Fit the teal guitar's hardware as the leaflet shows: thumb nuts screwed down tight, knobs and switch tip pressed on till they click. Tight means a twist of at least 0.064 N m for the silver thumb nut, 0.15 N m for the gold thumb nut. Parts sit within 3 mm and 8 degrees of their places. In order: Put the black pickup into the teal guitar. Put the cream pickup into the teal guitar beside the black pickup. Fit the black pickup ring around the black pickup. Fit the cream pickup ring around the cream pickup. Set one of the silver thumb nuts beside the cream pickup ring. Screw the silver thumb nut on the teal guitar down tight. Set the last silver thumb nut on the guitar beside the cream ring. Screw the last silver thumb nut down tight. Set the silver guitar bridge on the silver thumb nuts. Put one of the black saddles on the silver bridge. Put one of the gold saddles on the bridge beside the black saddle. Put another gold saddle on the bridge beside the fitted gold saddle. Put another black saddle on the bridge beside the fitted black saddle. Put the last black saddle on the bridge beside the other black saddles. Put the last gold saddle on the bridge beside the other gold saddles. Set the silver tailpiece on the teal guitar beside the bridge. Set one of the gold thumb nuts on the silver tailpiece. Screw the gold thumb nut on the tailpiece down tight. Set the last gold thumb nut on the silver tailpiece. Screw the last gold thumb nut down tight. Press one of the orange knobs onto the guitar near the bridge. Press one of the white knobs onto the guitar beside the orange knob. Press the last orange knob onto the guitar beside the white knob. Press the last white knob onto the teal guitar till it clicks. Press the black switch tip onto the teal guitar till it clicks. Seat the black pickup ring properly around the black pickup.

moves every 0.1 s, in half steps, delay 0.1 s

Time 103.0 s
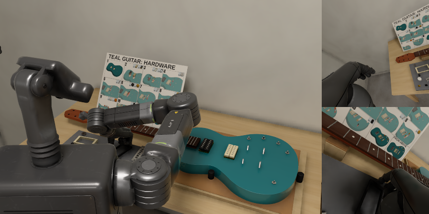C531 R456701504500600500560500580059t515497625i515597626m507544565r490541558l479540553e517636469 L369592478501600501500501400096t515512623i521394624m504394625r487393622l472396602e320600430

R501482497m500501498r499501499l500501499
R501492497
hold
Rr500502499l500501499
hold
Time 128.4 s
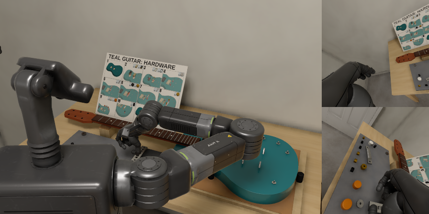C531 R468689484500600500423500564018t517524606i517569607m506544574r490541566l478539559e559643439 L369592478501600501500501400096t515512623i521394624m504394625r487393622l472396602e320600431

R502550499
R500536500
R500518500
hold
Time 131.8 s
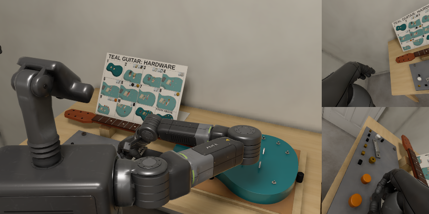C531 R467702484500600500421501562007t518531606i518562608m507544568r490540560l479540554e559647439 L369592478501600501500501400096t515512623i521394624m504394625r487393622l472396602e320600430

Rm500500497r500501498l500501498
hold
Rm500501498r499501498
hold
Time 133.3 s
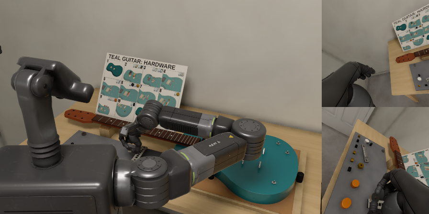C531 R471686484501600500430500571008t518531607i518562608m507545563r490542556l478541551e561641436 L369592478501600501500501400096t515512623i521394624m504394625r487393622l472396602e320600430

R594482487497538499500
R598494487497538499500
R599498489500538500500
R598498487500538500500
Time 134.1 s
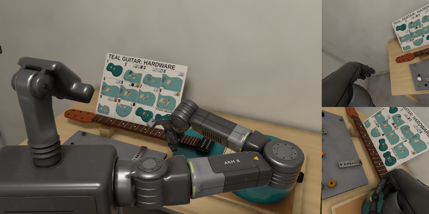C531 R509680479500600499477501597008t518531607i518562608m507545563r490542556l478541551e574638403 L369592478501600501500501400096t515512623i521394624m504394625r487393622l472396602e320600430

R598498487499536498500
R599498489499538498500e501498439
R598498490500538500500e500502445
R598498490500538500500e498506450
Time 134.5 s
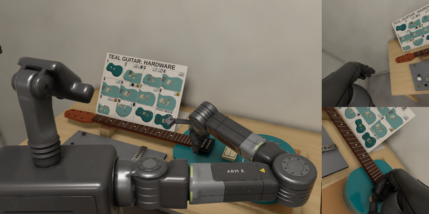C531 R530680477501600498503502600008t518531607i518562608m507545563r490542556l478541551e575636389 L369592478501600501500501400096t515512623i521394624m504394625r487393622l472396602e320600431

R598498487499538498500e496502455
R598500487499538498500
R597500488499536498500
R591500491499524498500
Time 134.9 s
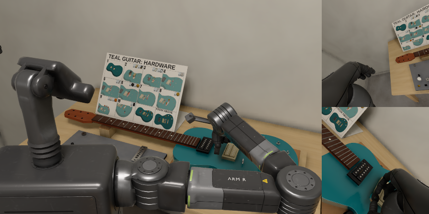C531 R547680475500600498527502596008t518531607i518562608m507545563r490542556l478541551e574637379 L369591478501600501500501400096t515512623i521394624m504394625r487393622l472396602e320600430

R585506492499512498500
R570518493
R550528493
R525532497
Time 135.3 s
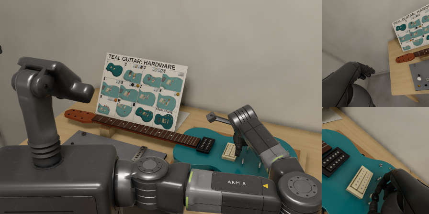C531 R566681473500600497541502591008t518531607i518562608m507545563r490542556l478541551e573636374 L369592478501600501500501400096t515512623i521394624m504394625r487393622l472396602e320600430

R509530500t499505498i502493496r500501499l500501499
R499518503
R498506501
hold
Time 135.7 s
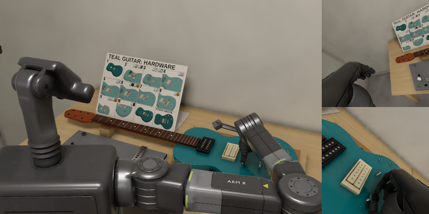C531 R571688472500600497541503591008t518531607i518562608m507545563r490542556l478542551e573636373 L369592478501600501500501400096t515512623i521394624m504394625r487393622l472396602e320600430

hold
hold
hold
R496496502
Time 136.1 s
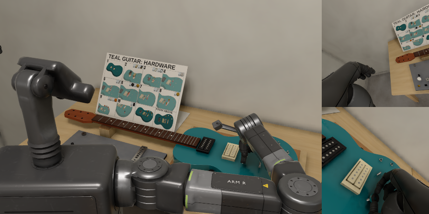C531 R571688472500600497541502591008t517531607i519562608m507545563r490543555l478542550e573636373 L369592478501600501500501400096t515512623i521394624m504394625r487393622l472396602e320600430

hold
hold
hold
R497500504494500501500
R497502504486500503500
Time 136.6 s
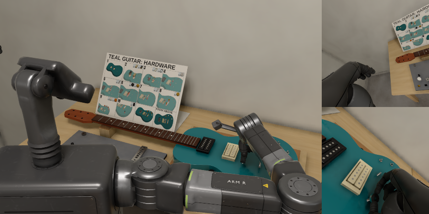C531 R571688472500600497541502591008t517531607i519561608m507545563r490543555l478542550e573636373 L369592478501600501500501400096t515512623i521394624m504394625r487393622l472396602e320600430

R497504504482500504500
R499504503484500503500t502506497
R499502503489500501500
R498504501
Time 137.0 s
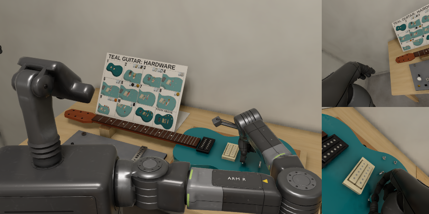C531 R570689472498599487540512591008t517531607i519561608m507545563r490543555l478542550e574636378 L369592478501600501500501400096t515512623i521394624m504394625r487393622l472396602e320600430

R497506499
R499508498
hold
R500508500
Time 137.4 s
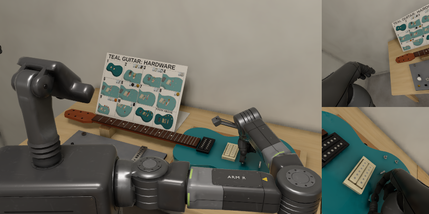C531 R570690472498599486541514590008t518531607i519562608m507545563r490543555l478542550e574636379 L369592478501600501500501400096t515512623i521394624m504394625r487393622l472396602e320600430

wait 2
R501506502
R501504502
R499504503
hold
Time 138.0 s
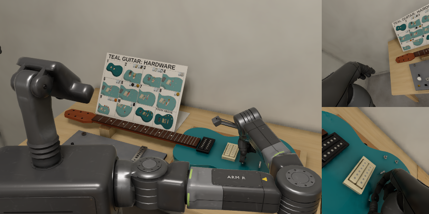C531 R570690472498599486541514590008t518531607i519562607m507545563r490543555l478542550e574636379 L369592478501600501500501400096t515512623i521394624m504394625r487393622l472396602e320600430

R496504500
hold
R498504496
R500504496
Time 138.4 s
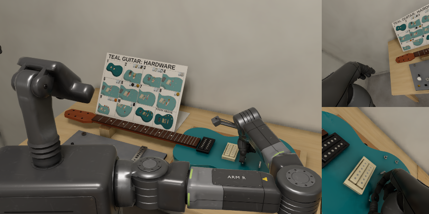C531 R570690473498599486541514590008t517531607i519562607m507545563r490543555l478542550e574636379 L369592478501600501500501400096t515512623i521394624m504394625r487393622l472396602e320600430

hold
R503504496
R504504498
R503504501
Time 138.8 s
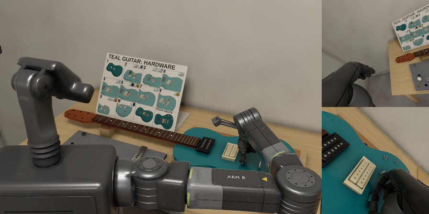C531 R570690472498599486540514590008t518531607i519562607m507545563r490543555l478542550e574636379 L369592478501600501500501400096t515512623i521394624m504394625r487393622l472396602e320600430

R501504502
R501504502
R500506500
hold
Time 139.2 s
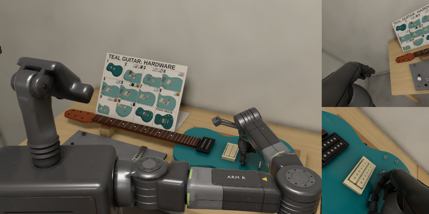C531 R570690472498599485540514590008t518531607i519562607m507545563r490543555l478542550e574636379 L369592478501600501500501400096t515512623i521394624m504394625r487393622l472396602e320600430

hold
R500502500
R499498498
R500494500
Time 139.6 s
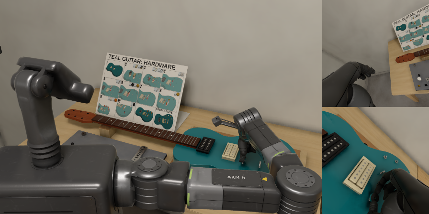C531 R570690472498599485541514590008t518531607i519562607m507545563r490543555l478542550e574636379 L369592478501600501500501400096t515512623i521394624m504394625r487393622l472396602e320600430

R500492500
R498492501
hold
hold
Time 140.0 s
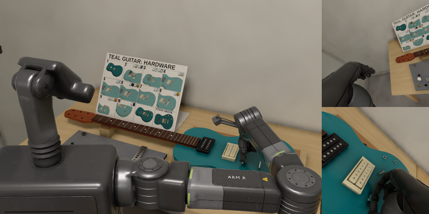C531 R570689472498599485541514590008t518531607i519562608m507545563r490543555l478542550e574636379 L369592478501600501500501400096t515512623i521394624m504394625r487393622l472396602e320600430

hold
R499498498499500503500
R501500497498500505500
R501502497
R499504498
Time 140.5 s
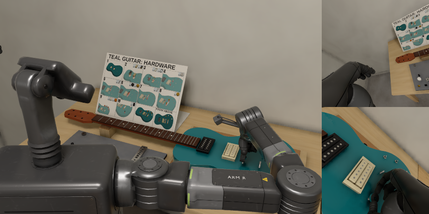C531 R571689472496599485540516590008t518531607i519562608m507545563r490543555l478542550e574636379 L369592478501600501500501400096t515512623i521394624m504394625r487393622l472396602e320600430

R497506499
R498508501
hold
hold
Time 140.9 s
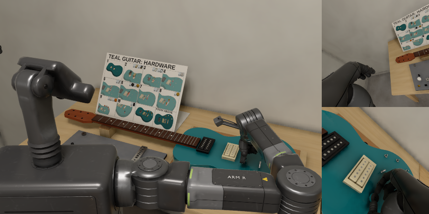C531 R571691472496599485540516590008t518531607i519562608m507545563r490543555l478542550e574636379 L369592478501600501500501400096t515512623i521394624m504394625r487393622l472396602e320600430

hold
R498506501
R498512501t502506497i500494497
R499516498
R500512500t501505498i500495498
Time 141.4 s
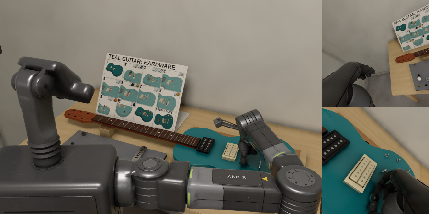C531 R571692472496599484540516590008t518531607i519562608m507545563r490543555l478542550e574636379 L369592478501600501500501400096t515512623i521394624m504394625r487393622l472396602e320600430

R497506499t499502499i501498499
Rt499500500i501501500
R498500501t499498500i501502500
Rt499497500i500502500
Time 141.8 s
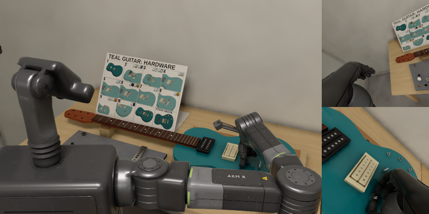C531 R571694472496599485540516590008t519531607i518562608m507545563r490543555l478542550e574636379 L369592478501600501500501400096t515512623i521394624m504394625r487393622l472396602e320600430

Rt499496500i500503500
Rt499496500i499504500
Rt499498500m500499504r500499502l500499501
R497498499502498499500m500498507r500498506l501498505
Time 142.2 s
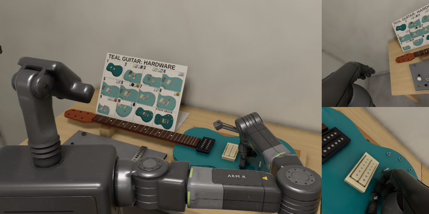C531 R571694472496599484540516590013t518527607i519565608m507545563r490543555l478542550e574636379 L369592478501600501500501400096t515512623i521394624m504394625r487393622l472396602e320600430

R497500499508498498500m500498508r500499505l500498504
R496502497516500497500i499500500m500500506r500499507l501499505e496506469
R496502497522502494500m500501504l500500503
R496502497522500494500r500499503
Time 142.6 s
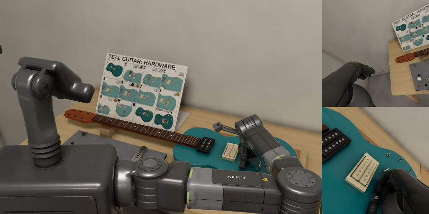C531 R571694472497599488539512591014t517526607i518567608m507543570r490541561l478540555e573636377 L369592478501600501500501400096t515512623i521394624m504394625r487393622l472396602e320600430

R489500492m500500502r500500502l500500502
R486500485504500500500
R505498478
R525500479l501500501
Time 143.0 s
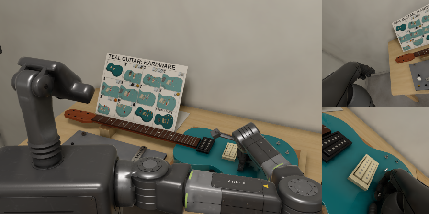C531 R569695471500600500540500592015t517526607i517569608m507543574r490540565l478540558e572636371 L369591478501600501500501400096t515512623i521394624m504394625r487393622l472396602e320600430

R524500504
R504500536l501499501
R478498546i500499500
R467498532
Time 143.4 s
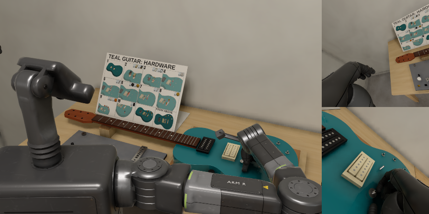C531 R572695471499600500540501592015t517526607i517567608m507543574r490540566l479540559e572636372 L369591477501600501500501400096t515512623i521394624m504394625r487393622l472396602e320600430

R471498496
R491498469t501502499i500501500
R518498455
R532502464
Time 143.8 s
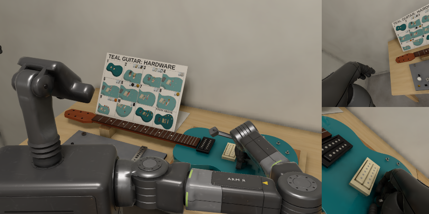C531 R568695474499600500540500592015t517525607i517567608m507544574r490540566l479539560e572635373 L369592478501600501500501400096t515512623i521394624m504394625r487393622l472396602e320600430

R527500500i500498500
R504500536i500497500
R478498546
R467498532
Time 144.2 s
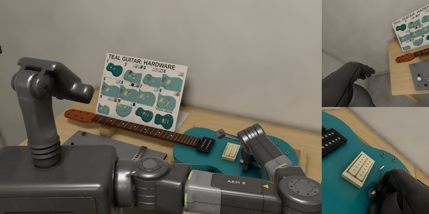C531 R573695470499600500540501592014t517526606i517568608m507543574r490540566l479539560e572635372 L369591477501600501500501400096t515512623i521394624m504394625r487393622l472396602e320600430

R471498496e499508498
R490498467
R518498455
R533502464
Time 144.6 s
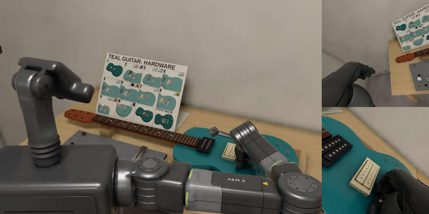C531 R568695473500600500540500592015t517526606i517567608m507544574r490540566l479539560e572636373 L369592478501600501500501400096t515512623i521394624m504394625r487393622l472396602e320600430

R525502501
R504500536i500498499
R478498546i500499499
R467498532
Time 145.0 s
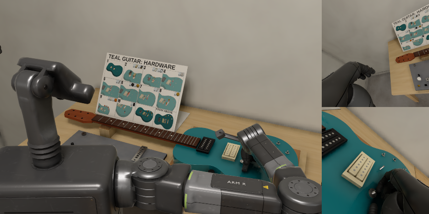C531 R572695471499600500540501592014t517526606i517567608m507543574r490540566l479539560e572636372 L369591477501600501500501400096t515512623i521394624m504394625r487393622l472396602e320600430

R471498496
R491498469i500501500
R518498455
R532502464i500501501
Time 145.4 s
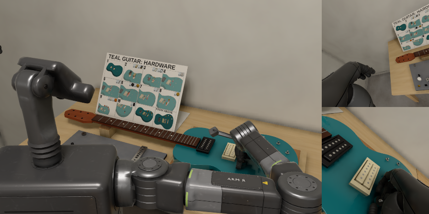C531 R568695474499600500540500592014t517526606i517567607m507544574r490540566l479539560e572635373 L369592478501600501500501400096t515512623i521394624m504394625r487393622l472396602e320600430

R527502500i500498500
R504500536i500497500
R478498546
R465498533
